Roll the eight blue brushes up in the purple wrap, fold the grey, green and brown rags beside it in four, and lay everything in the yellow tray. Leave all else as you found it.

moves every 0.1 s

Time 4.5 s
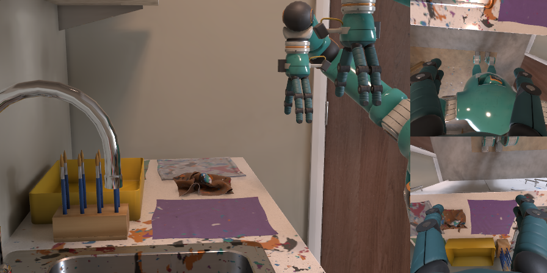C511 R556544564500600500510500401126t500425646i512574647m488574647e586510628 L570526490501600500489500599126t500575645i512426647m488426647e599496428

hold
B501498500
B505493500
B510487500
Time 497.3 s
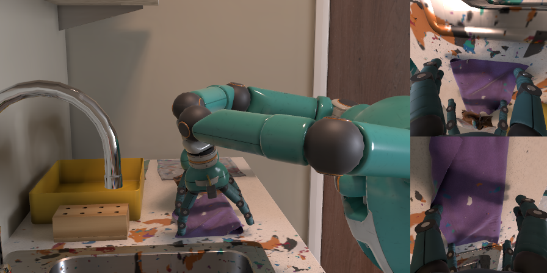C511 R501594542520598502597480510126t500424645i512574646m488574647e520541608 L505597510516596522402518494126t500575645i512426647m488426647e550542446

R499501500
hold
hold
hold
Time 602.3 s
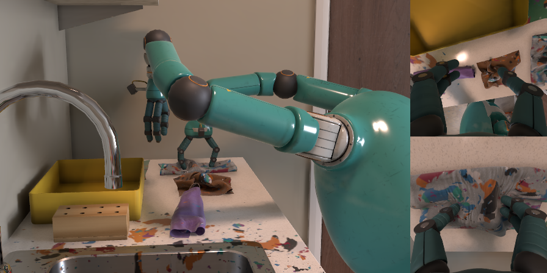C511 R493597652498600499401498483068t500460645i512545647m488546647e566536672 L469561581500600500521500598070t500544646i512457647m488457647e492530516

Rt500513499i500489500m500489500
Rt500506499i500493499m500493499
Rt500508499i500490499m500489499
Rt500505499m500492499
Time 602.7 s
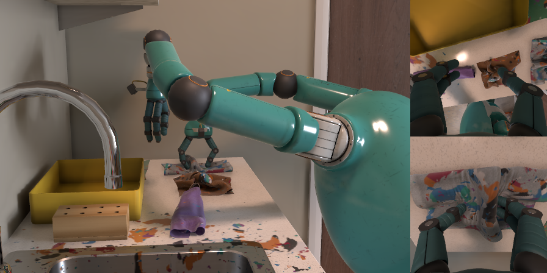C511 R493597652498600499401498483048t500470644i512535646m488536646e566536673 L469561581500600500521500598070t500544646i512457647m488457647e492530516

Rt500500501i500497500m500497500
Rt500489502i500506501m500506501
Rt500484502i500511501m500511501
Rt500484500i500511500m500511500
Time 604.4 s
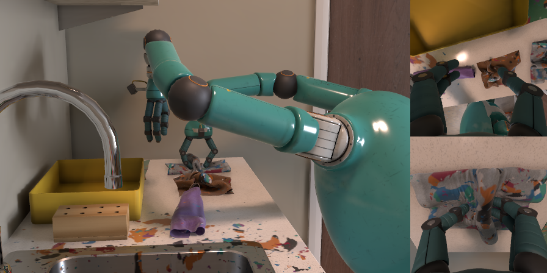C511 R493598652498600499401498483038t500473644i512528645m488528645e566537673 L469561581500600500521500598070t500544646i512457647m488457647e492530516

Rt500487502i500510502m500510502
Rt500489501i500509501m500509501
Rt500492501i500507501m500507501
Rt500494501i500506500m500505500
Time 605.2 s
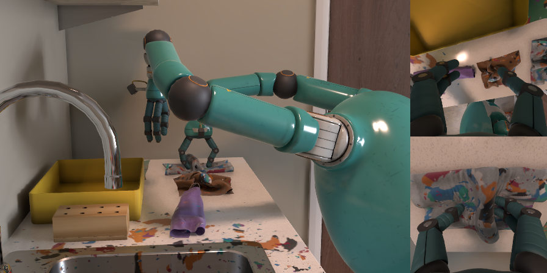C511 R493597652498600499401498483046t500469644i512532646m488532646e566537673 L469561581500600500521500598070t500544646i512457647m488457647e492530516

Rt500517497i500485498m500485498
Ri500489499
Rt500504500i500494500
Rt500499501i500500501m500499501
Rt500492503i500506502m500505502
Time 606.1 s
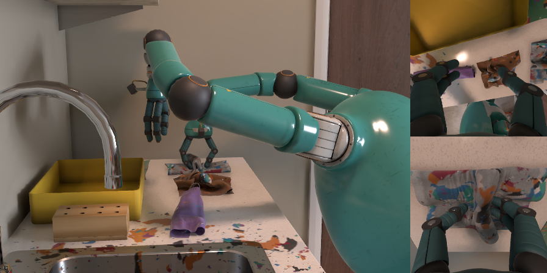C511 R493597652498600499401498483041t500471645i512529646m488529646e566537673 L469561581500600500521500598070t500544646i512457647m488457647e492530516

Rm500505501
Rt500497500i500502500m500502500
Rt500507499i500495499m500495499
Rt500514497i500489498m500489498
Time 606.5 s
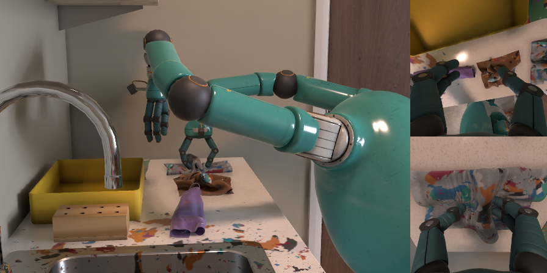C511 R493597652498600499401498483042t500470645i512529646m488529646e566537673 L469561581500600500521500598070t500544646i512457647m488457647e492530516

Rt500519495i500486497m500486497
Rt500515496i500487498m500487498
Rt500510497i500490498m500490498
Rt500503501i500495500m500495500
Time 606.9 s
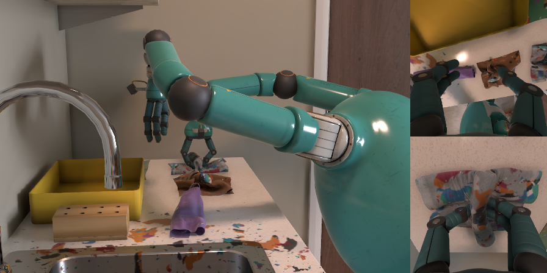C511 R493598652498600499401498483013t500486641i512516644m488517644e566537673 L469561581500600500521500598070t500544646i512457647m488457647e492530516

R501503500t500499502i500499501m500498501
Rt500498502i500500501m500500501
R501504500t500498502i500500501m500500501
Rt500498502i500501501m500500501
Rt500497501i500502501m500502501
R500504500t500494501i500504501m500504501
Rt500492502i500506502m500506502
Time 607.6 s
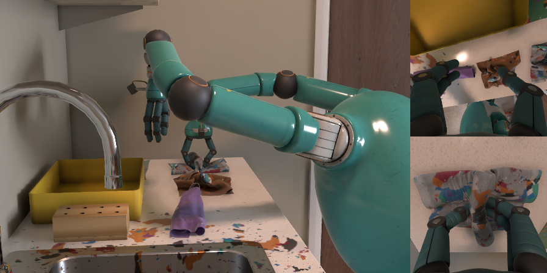C511 R493598652498600499401498483019t500482644i512518645m488518645e566537673 L469561581500600500521500598070t500544646i512457647m488457647e492530516

Rt500493502
R501504500t500493502i500506501m500506501
R501504500t500497501i500502501m500502501
R500504500t500502500i500498500m500498500
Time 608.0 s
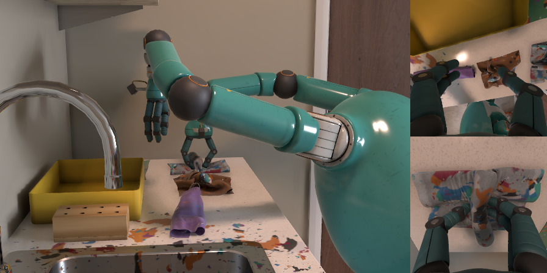C511 R493597652498600499401498483025t500478645i512520646m488521646e566537673 L469561581500600500521500598070t500544646i512457647m488457647e492530516

Rt500507498i500494499m500494499
R500503500t500512496i500490497m500490497
Rt500513496i500490497m500489497
R501503500t500512496i500490497m500490497
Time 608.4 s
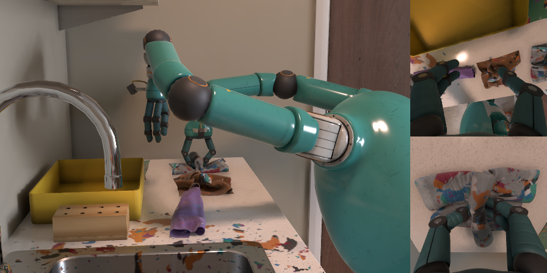C511 R493598652498600499401498483010t500487642i512514644m488514645e566537673 L469561581500600500521500598070t500544646i512457647m488457647e492530516

R501503500t500509497
Rt500506499i500494499m500494499
Rt500503500i500497500m500496500
R500504500t500501500i500498500m500498500
Rt500502500i500497500m500496500
Rt500504499i500495499m500495499
Rt500507498i500494498m500493498
R501504501t500512495i500490496m500490496
Rt500513495i500489496m500489496
hold
R500503500
Rm500489496
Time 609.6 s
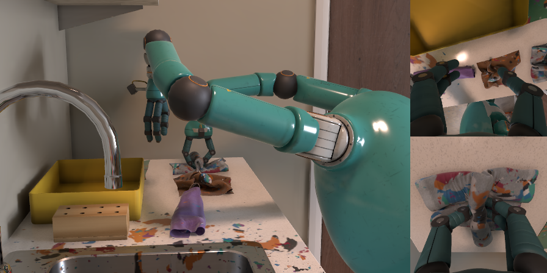C511 R493598652498600499401498483007t500488643i512512645m488513645e566537673 L469561581500600500521500598070t500544646i512457647m488457647e492530516

hold
R501504500
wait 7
R500498500500500499500
R500492500
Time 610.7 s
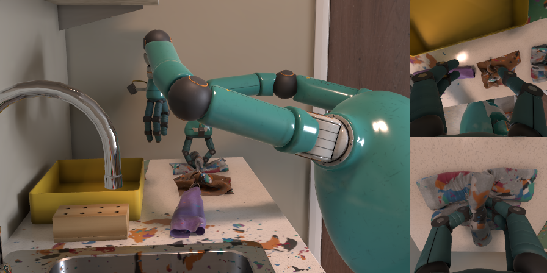C511 R493597652499600499401499483007t500488643i512512645m488513646e566537672 L469561582500600500521500598070t500544646i512457647m488457647e492530516

R500486500
R500481501t500512495i500489496m500489496
R501478501500501499500
R500478500
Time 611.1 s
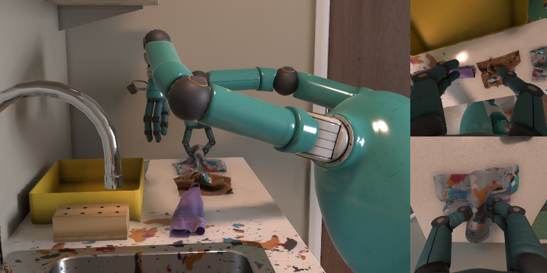C511 R494588652500600499401499484007t500488644i512512646m488512646e566534671 L469561582500600500521500598070t500544646i512457647m488457647e492530516

R500478500m500488496
R501479500501500500500i500489496
R502480499501498501500t500513494
R504480497500496502500
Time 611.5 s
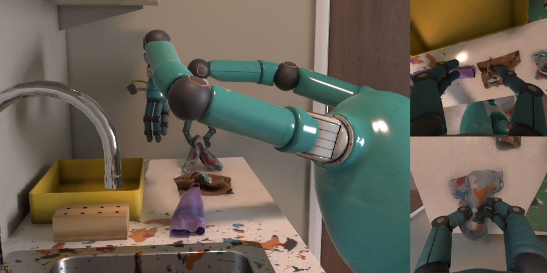C511 R494579652498600500402498482007t500488644i512512646m488512646e566530669 L469561582500600500521500598070t500544646i512457647m488457647e492530516

R506480496499494503500i500488495e508486506
R507481495498493503500e511485507
R508480494498492504500t500514494
R509481493498492504500
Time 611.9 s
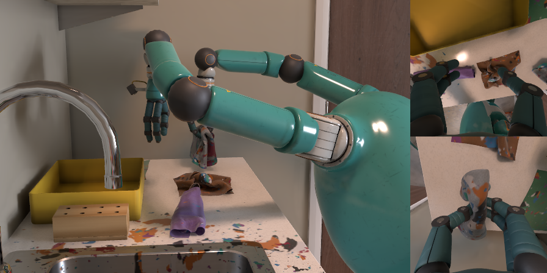C511 R497570649493600497405492471006t500488644i512512646m488512646e571524673 L469561582500600500521500598070t500544646i512457647m488457647e491531516

R509480493499492504500
R509482494499491504500m500488495
R508483494498491504500
R507485494498493503500
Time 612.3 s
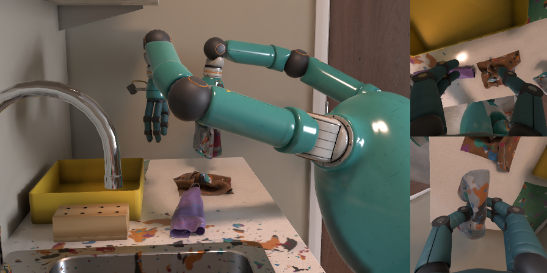C511 R501562647487599494410486460006t500488644i512512646m488512646e575520677 L469561582500600500521500598070t500544646i512457647m488457647e491531516

R506488496499494502500
R505490496499495502500
hold
R501499500
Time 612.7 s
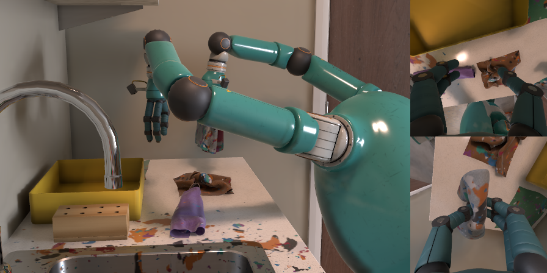C511 R503559645486599492412483455006t500489644i512512646m488512646e578518678 L469561582500600500521500598070t500544646i512457647m488457647e491531516

R500501500500499500500
R500500500
hold
hold
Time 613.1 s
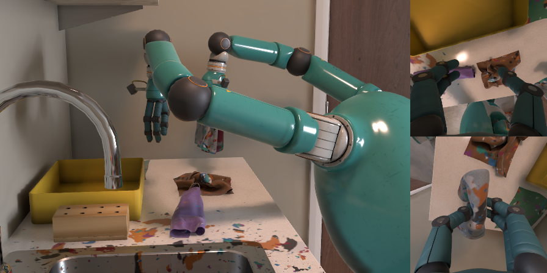C511 R503559645486599492413483454006t500489644i512512646m488512646e578518679 L469561582500600500521500598070t500544646i512457647m488457647e491531516

hold
hold
hold
hold
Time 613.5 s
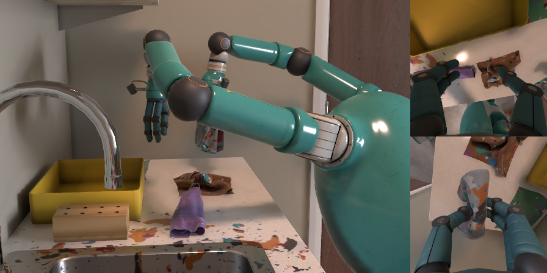C511 R503559645486599492413483454006t500489644i512512646m488512646e578518679 L469561582500600500521500598070t500544646i512457647m488457647e491531516

hold
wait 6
R501500492499497501500 L500500491500499500500
R503500484498494503500 L501500481500497500500
R505499477498491504500 L502500472500495500500
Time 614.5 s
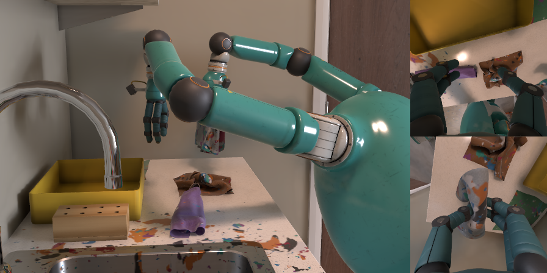C511 R503559642484598490415481451006t500489644i512512646m488512646e578518679 L469561578500600500519500598070t500544646i512457647m488457647e493531513

R506498474497489504500e502498501 L502500467500493500500
R506499470496488504500e501498500 L502500463500492500500
R506499468496487505500 L502500461500493500500
R506499466496486505500 L503500460500493499500
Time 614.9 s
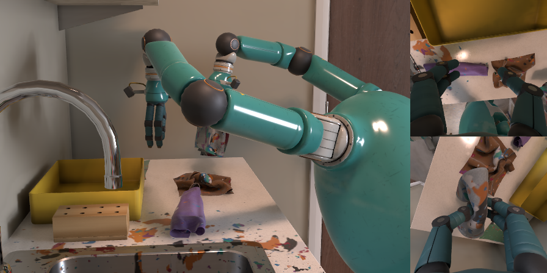C511 R506559629480596482426473438006t500489644i512512646m488511646e578518679 L470561562499600500509500600070t500544646i512457647m488457647e500531500

R507499465496486505500 L503500460500492499500
R507499465496486504500 L503500462500492500500
R506500465495486504500 L503500465500492500500
R506501464495487503500e493503492 L502500470499493500500
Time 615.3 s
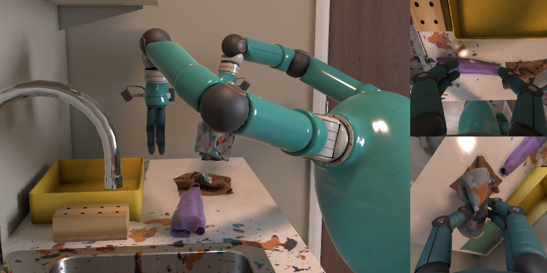C511 R508558613478593472443465426006t500489644i512512646m488511646e576520677 L472561545500600501496499600070t500544646i512457647m488457647e510532488

R507501463495487502500 L502500474499494500500
R507501462495486503500 L503500475500494500500
R506502460495485503500 L504499475500493500500e514504487
R506502459495485502500 L503500476500493500500
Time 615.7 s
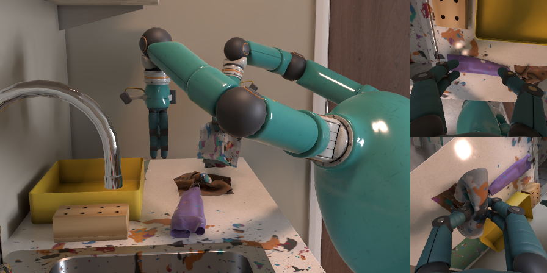C511 R511559596482590461461457418005t500489644i512512646m488511646e571522672 L473561534500600500487500599070t500544646i512457647m488457647e517533482

R506502459494485502500 L502500477500494500500
R506503459494486502500 L502501478500494499500e516497491
R507503460495487502500 L502500481500494500500e517494492
R507503461496487502500 L502500483499495500500e516493493
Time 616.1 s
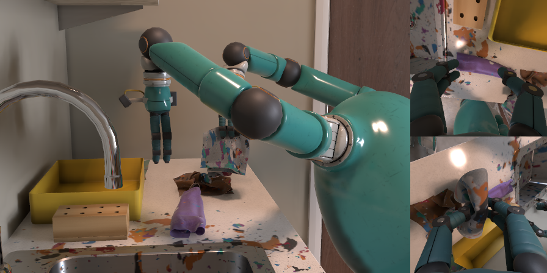C511 R514560578489587451480450416005t500489644i512512646m488511646e565527663 L474561524500600500477500597070t500544646i512457647m488457647e524533478

R505503463496488501500 L502500485500496500500e513493495
R505506465496490501500 L501500491500497500500e510494497
R505508467497491501500 L501500495500498500500e506495499
R504509468497492500500 L501500497e505496499
